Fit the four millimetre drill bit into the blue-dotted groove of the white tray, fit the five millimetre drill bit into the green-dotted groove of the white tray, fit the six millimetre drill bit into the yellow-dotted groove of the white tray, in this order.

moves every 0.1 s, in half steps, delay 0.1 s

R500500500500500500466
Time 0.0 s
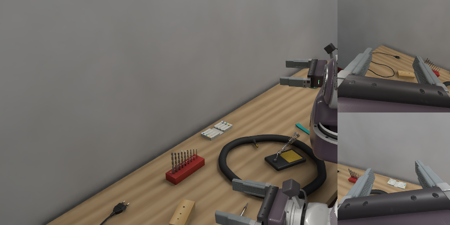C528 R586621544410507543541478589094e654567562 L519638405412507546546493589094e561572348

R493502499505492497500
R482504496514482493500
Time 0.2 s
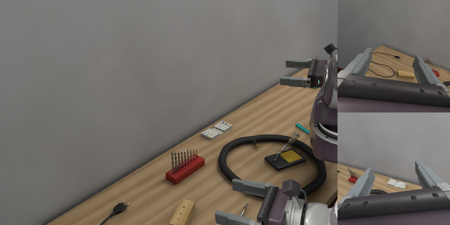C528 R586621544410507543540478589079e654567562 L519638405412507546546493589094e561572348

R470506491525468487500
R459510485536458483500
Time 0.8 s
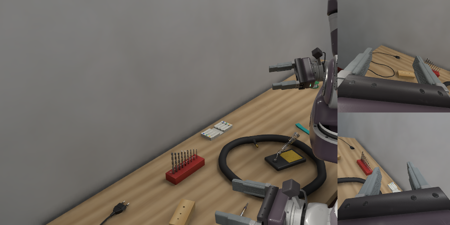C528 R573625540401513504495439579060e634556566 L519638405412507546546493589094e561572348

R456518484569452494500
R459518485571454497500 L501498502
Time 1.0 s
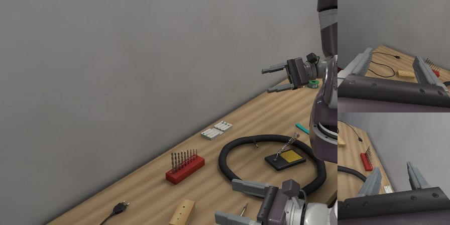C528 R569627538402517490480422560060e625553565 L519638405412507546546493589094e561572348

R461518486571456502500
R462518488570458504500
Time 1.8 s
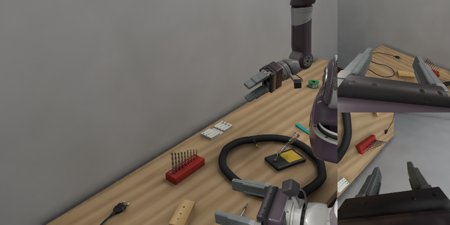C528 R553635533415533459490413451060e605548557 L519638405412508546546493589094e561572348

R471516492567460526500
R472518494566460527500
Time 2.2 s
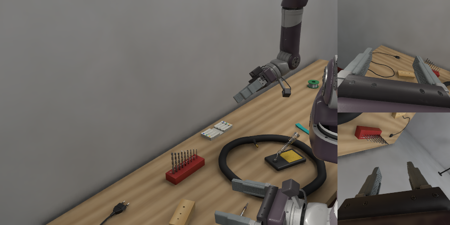C528 R547639532421538452524448418060e599549553 L519638405412508546546493589094e561572348

R472518494563460530500
R472518494562460533500
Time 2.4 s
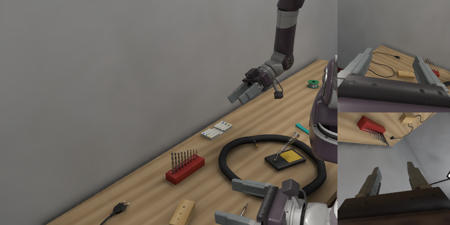C528 R543641531424541450541471414060e596550551 L519638405412508546546493589094e561572348

R472520494561458536500
R472520494561458536500
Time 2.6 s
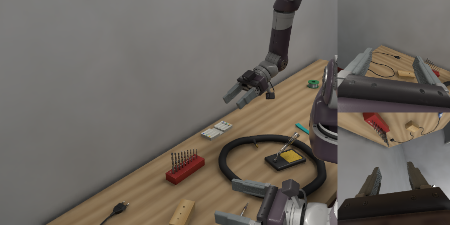C528 R540643531426543448556497417060e593551550 L519638405412508546546493589094e561572348

R472520494560458537500
R470520495560458537500
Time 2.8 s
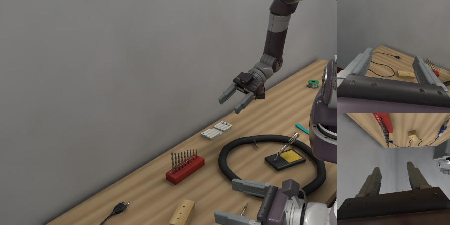C528 R537645530429545446567522429060e591553548 L519638405412508546546493589094e561572348

R473520496558458538500
R473522496559456539500
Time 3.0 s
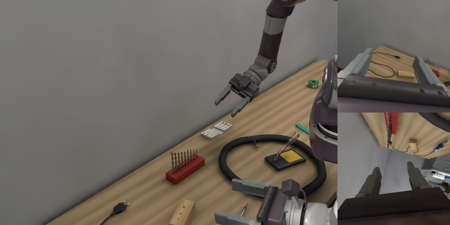C528 R534648529431547445572545448060e589554547 L519638405412508546546493589094e561572348

R473522496557456540500
R473522496555456541500
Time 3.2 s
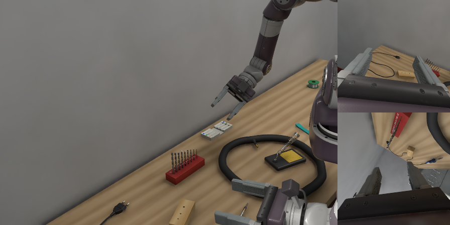C528 R531650529433549444571564471060e587557545 L519638405412508546546493589094e561572348

R473522496555456541500
R473522496554456544500
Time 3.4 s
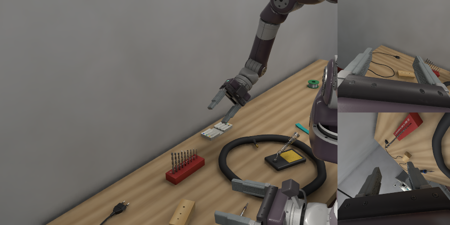C528 R528653528435551443563577497060e585559544 L519638405412508546546493589094e561572348

R473524496554456544500
R473524496554456544500
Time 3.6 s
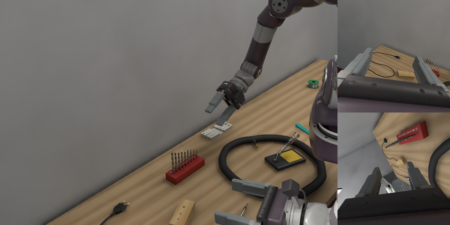C528 R524656528437552443549584522060e584562543 L519638405412508546546493589094e561572348

R475524495552456545500
R476524497551456546500
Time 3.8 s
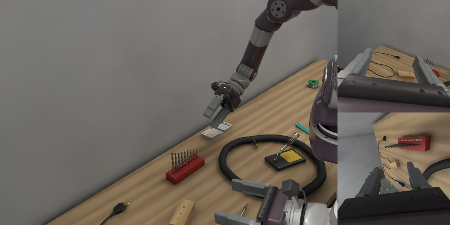C528 R521658527438553443530584546060e582565541 L519638405412508546546493589094e561572348

R476524497551454546500
R476524497551454546500
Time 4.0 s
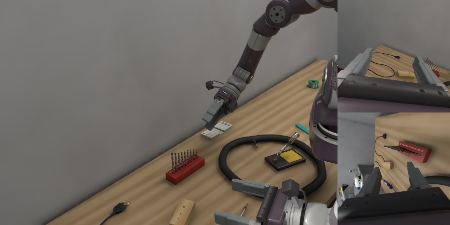C528 R518661527439554442507577564060e581569540 L519638405412508546546493589094e561572348

R476526497551456546500
R476526497550456549500
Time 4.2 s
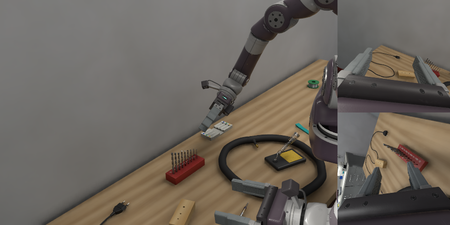C528 R516664526440554442483563576060e580573539 L519638405412508546546493589094e561572348

R479524498547458548500
R480524497544460542500
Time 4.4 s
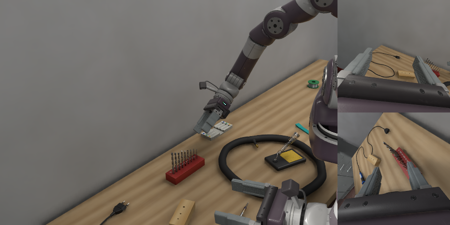C528 R513667526440555442461544581060e579577538 L519638405412508546546493589094e561572348

R483522498537466537500
R486518498533470533500
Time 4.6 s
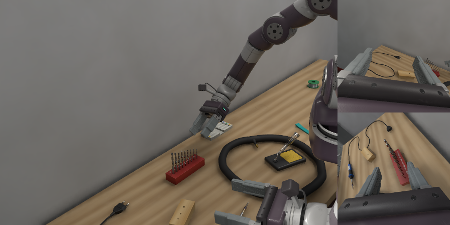C528 R510669525440555441444524579060e579581537 L519638405412508546546493589094e561572348

R491512500524478526500e506528490 Le499500498
R494508501516486519500
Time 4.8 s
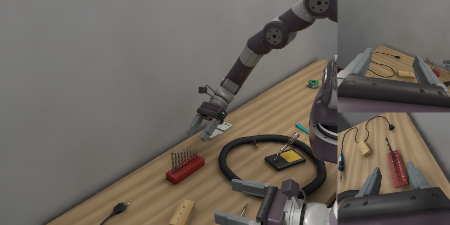C528 R509671525440555441434509575060e579585536 L519638405412508546546493589094e561572348

R497504499510492511500
hold
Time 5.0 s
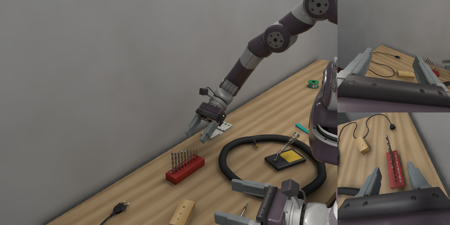C528 R508672525440554441431501572060e579587535 L519638405412508546546493589094e561572348

hold
hold
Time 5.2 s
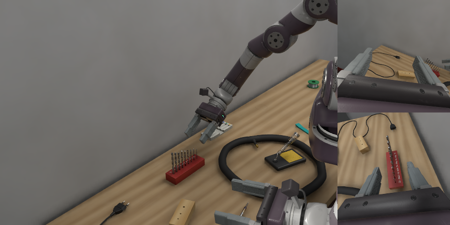C528 R508672525440555442430500572060e579587535 L519638405412508546546493589094e561572348

hold
hold
R505498502
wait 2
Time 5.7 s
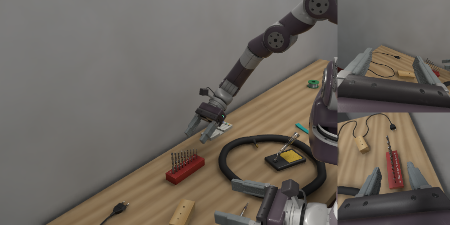C528 R508672525440555442430500572060e579587535 L519638405412508546546493589094e561572348

R500498500500500500462
R495498491
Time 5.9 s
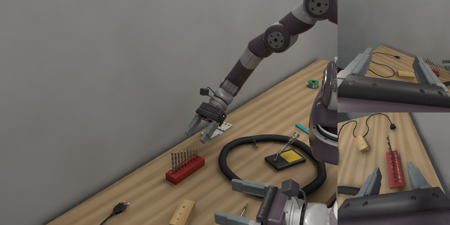C528 R508672525440555442430500572060e579587535 L519638405412508546546493589094e561572348

R487500480500498500500
R481508467
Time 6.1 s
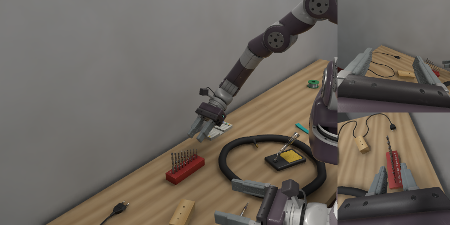C528 R508672525440555442430500572022e579587535 L519638405412508546546493589094e561572348

R476518463500498500500
R484526474
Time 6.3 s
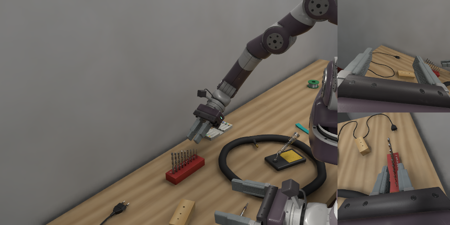C528 R505673521441555441430500571022e578588533 L519638405412508546546493589094e561572348

R495528491
R501520502499500503500
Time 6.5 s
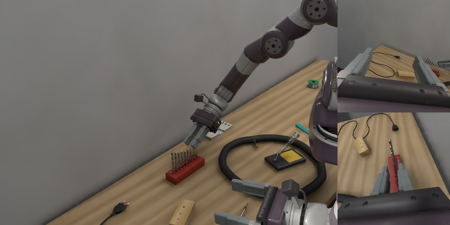C528 R503676518441555441429500570022e576591531 L519638405412508546546493589094e561572348

R504512503
L503498501
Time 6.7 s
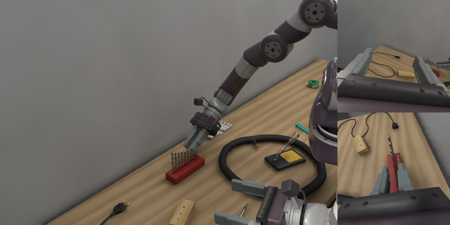C528 R503679518441554440429500570022e576594531 L519638405412508546546493589094e561572348

hold
hold
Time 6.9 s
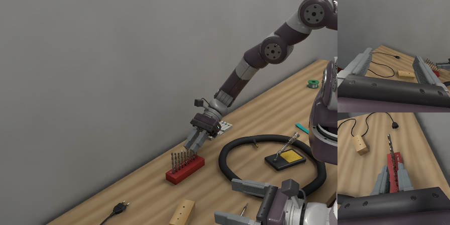C528 R503679518441554440429500570022e576595531 L519638405412508546546493589094e561572348

hold
R502500499
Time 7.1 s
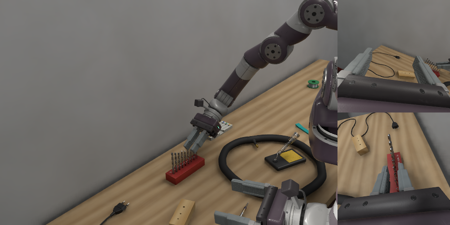C528 R503679518441554440429500570022e576595531 L519638405412508546546493589094e561572348

R502500499500500500478
hold
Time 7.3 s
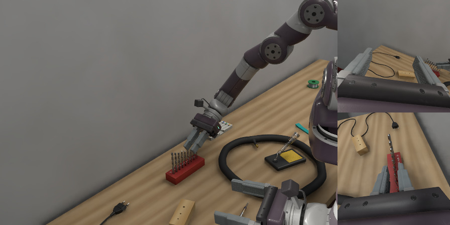C528 R503679518441554440429500570022e576595531 L519638405412508546546493589094e561572348

hold
hold
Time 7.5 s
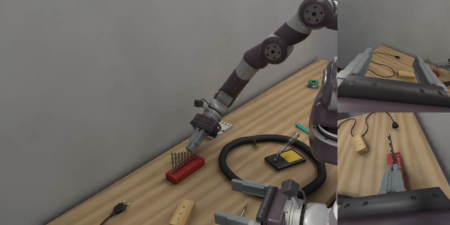C528 R503679518441554440429500570002e576595531 L519638405412508546546493589094e561572348

R503496501
R503488501
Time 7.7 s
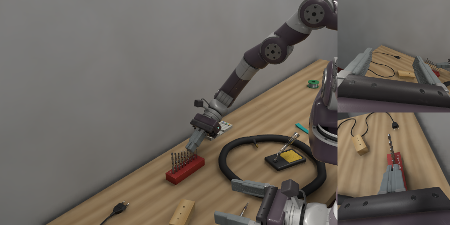C528 R503679518441554440429500570002e576595531 L519638405412508546546493589094e561572348

R503478501
R503460501
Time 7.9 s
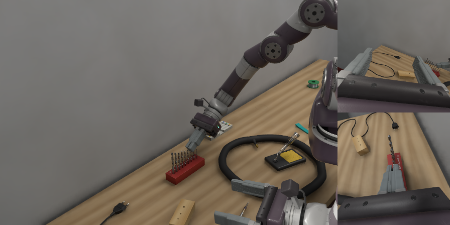C528 R503678518441554440429500570002e576594531 L519638405412508546546493589094e561572348

R503448501
R503460501
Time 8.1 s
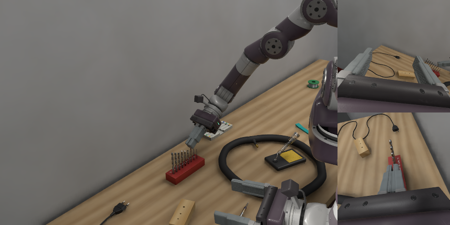C528 R503674518441554441429500571002e576591531 L519638405412508546546493589094e561572348

hold
hold
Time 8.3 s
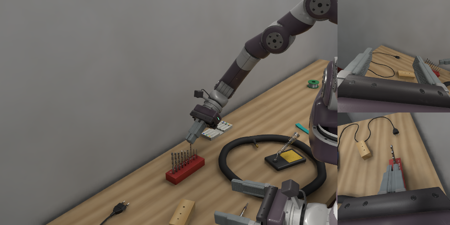C528 R503670518441554441429500571002e576586531 L519638405412507546546493589094e561572348

hold
R495484512
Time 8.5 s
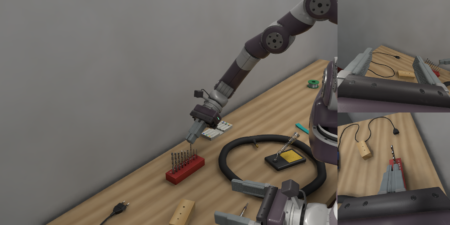C528 R503670518441554440429500570002e576586531 L519638405412508546546493589094e561572348

R489468526504500498500
R488456547511502494500
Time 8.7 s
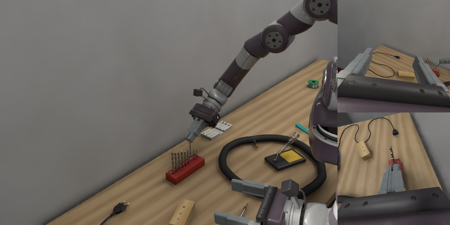C528 R502668519441554441429500570002e576586531 L519638405412508546546493589094e561572348

R497452564516504492500
R514454583522504491500
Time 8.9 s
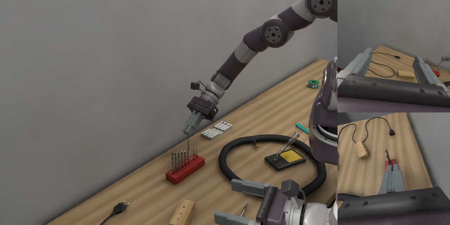C528 R501664525441558444430498571002e576582533 L519638405412508546546493589094e561572348

R531460594526506489500
R544472599526506489500
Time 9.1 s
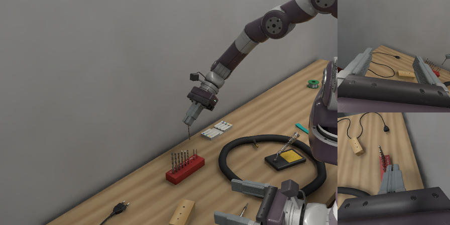C528 R503660534443565450431495572002e577576535 L519638405412507546546493589094e561572348

R555484598527506486500
R562494598527506486500
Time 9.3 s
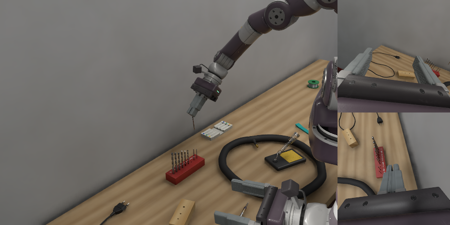C528 R507657544444571457432491573002e580570538 L519638405412507546546493589094e561572348

R566502597527506486500
R567514594527506486500
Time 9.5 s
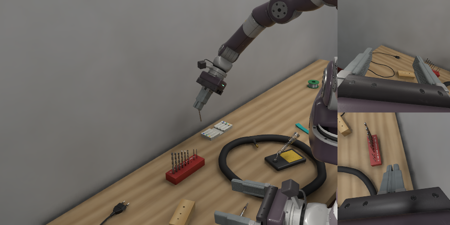C528 R514657554447577465433487574002e583566540 L519638405412507546546493589094e561572348

R567524591528508485500
R565538586528508485500
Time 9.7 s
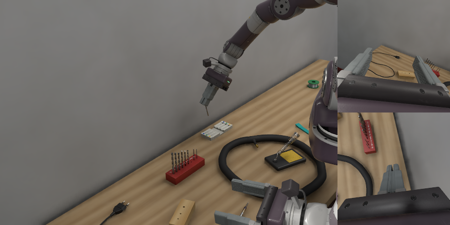C528 R521658563450582474434483574002e586564543 L519638405412507546546493589094e561572348

R561552579528506488500
R548564558526506489500
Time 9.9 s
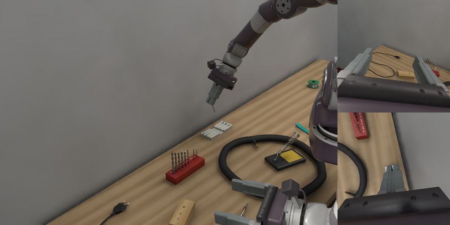C528 R527662572453587483435480574002e588564545 L519638405412507546546493589094e561572348

R534570539521506489500
R518560522514504493500
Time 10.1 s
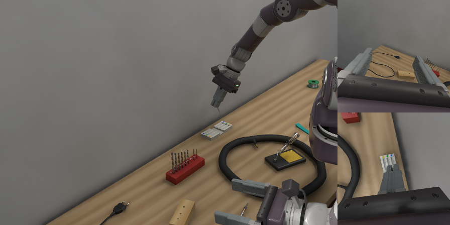C528 R532670577456590491436476573002e589567547 L519638405412508546546493589094e561572348

R509542509
R505524502
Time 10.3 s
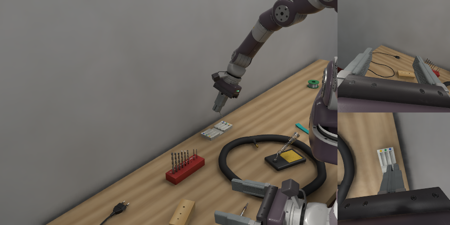C528 R533675579458591495436475572002e589571547 L519638405412508546546493589094e561572348

hold
hold
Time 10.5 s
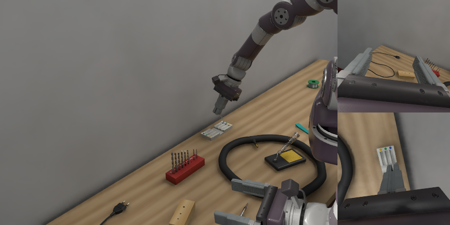C528 R533677579458591495436474572002e588573548 L519638405412508546546493589094e561572348

hold
R497514499
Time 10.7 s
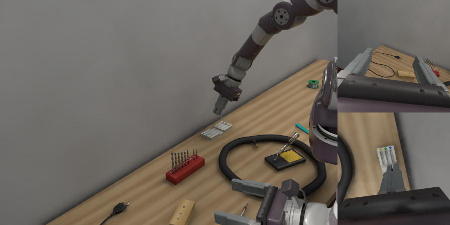C528 R533677579458591496436474572002e588573548 L519638405412508546546493589094e561572348

R494526501500498500500
R495530503
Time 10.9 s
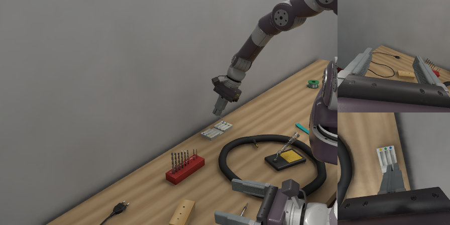C528 R533679579459591495436475572002e588574548 L519638405412507546546493589094e561572348

R496524502
R495516496501500502500
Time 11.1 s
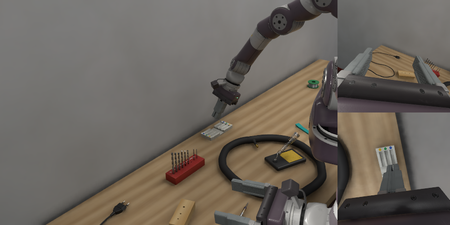C528 R532683579459591495435475572002e587577548 L519638405412508546546493589094e561572348

R491510491
R485514488
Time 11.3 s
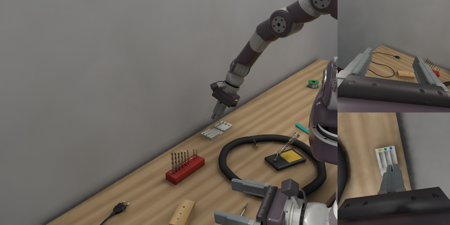C528 R531684579458591495435474572002e587579548 L519638405412508546546493589094e561572348

R477522485
R476532488
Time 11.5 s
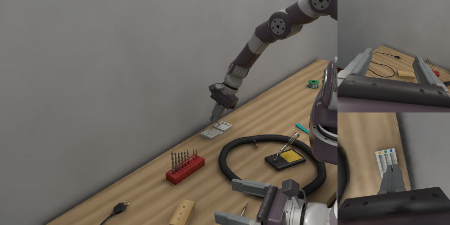C528 R529686577458591496435474572003e586581548 L519638405412507546546493589094e561572348

R478536493
R485534497
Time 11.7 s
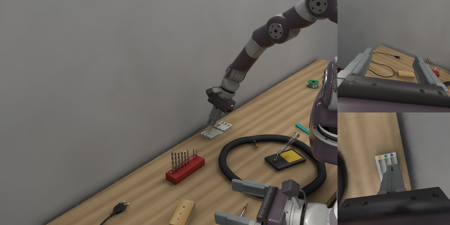C528 R526689576459591496435474572003e584584547 L519638405412508546546493589094e561572348

R491528500
R496518500
